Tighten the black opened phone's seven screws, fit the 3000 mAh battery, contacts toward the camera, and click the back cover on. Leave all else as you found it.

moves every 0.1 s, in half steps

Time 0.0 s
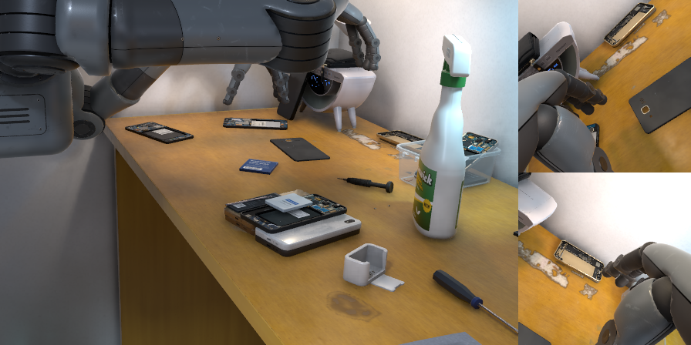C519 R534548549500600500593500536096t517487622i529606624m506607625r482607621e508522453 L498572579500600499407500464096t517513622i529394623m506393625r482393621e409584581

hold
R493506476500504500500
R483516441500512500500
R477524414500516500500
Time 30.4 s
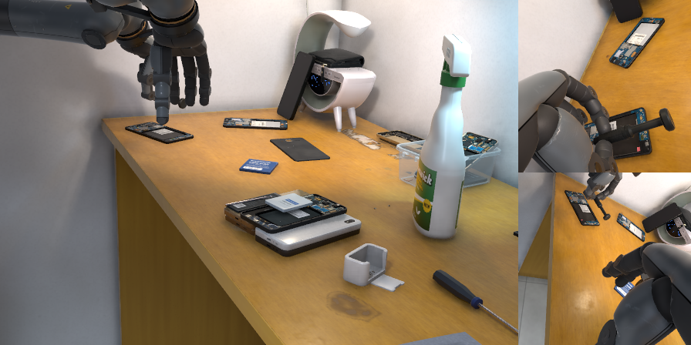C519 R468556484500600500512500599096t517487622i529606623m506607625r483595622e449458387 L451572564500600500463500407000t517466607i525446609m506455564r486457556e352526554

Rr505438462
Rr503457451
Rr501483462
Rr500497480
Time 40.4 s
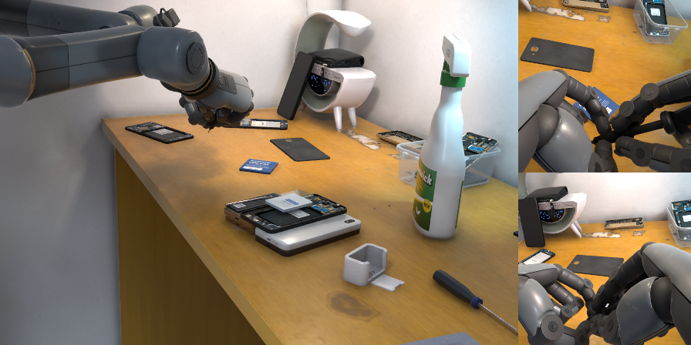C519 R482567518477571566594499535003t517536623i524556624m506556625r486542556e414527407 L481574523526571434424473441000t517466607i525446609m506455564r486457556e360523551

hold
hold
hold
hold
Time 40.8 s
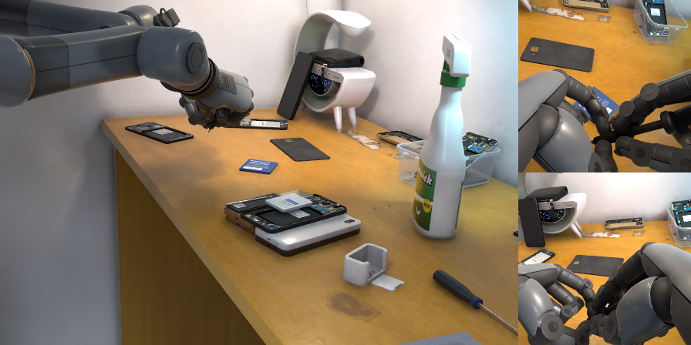C519 R482567518477571566594499535003t517536623i524556624m506556625r487542556e414527407 L481574523526571434424473441000t517466607i525446609m506455564r486457556e360523551

hold
hold
hold
hold
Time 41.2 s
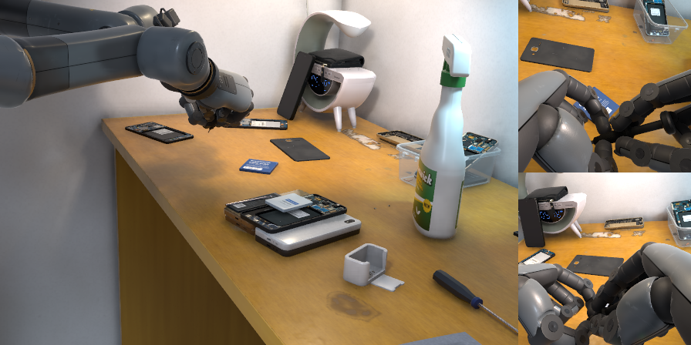C519 R482567518477571566594499535003t517536623i524556624m506556625r486542556e414527407 L481574523526571434424473441000t517466607i525446609m506455564r486457556e360523551

hold
hold
hold
hold
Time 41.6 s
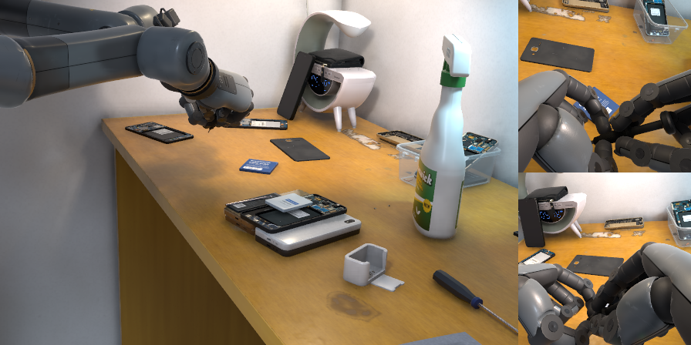C519 R482567518477571566594499535003t517536623i524556624m506556625r486542556e414527407 L481574523526571434424473441000t517466607i525446609m506455564r486457556e360523551

hold
hold
hold
hold
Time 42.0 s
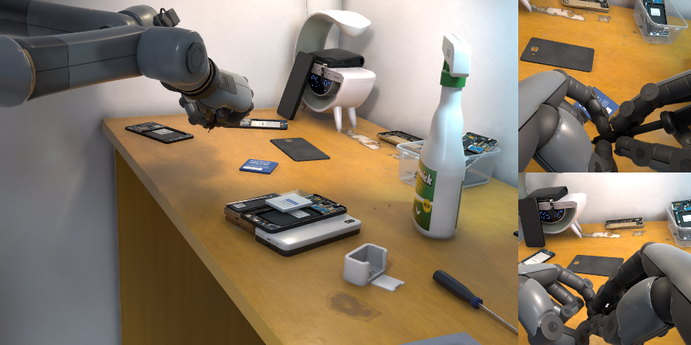C519 R482567518477571566594499535003t517536623i524556624m506556625r486542556e414527407 L481574523526571434424473441000t517466607i525446609m506455564r486457556e360523551

hold
hold
hold
hold
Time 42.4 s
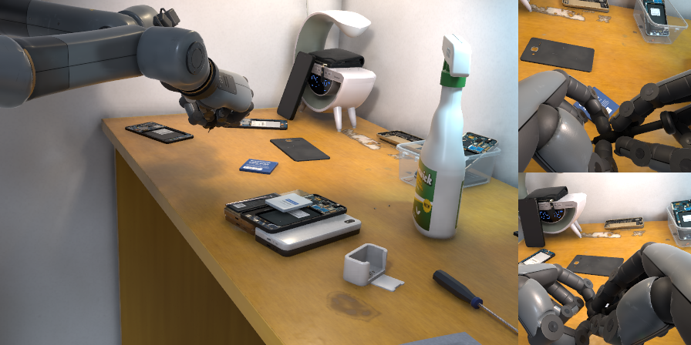C519 R482567518477571566594499535003t517536623i524556624m506556625r486542556e414527407 L481574523526571434424473441000t517466607i525446609m506455564r486457556e360523551

hold
hold
hold
Rt500512496i500493498m500493497r500501500 Lt503492496i499507496
